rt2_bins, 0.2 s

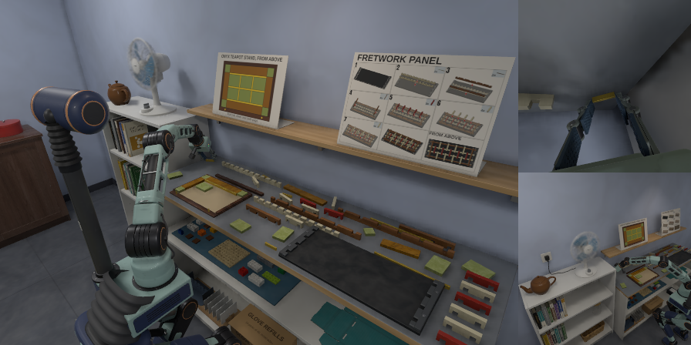R 672 497 19, 55 33 -76, -51 86 0, 49. Base. Camera -298 -830 694, 64 63 -43, 68 -73 -4

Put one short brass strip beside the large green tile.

0 124 122 145 127 129 132 185 128 128 128
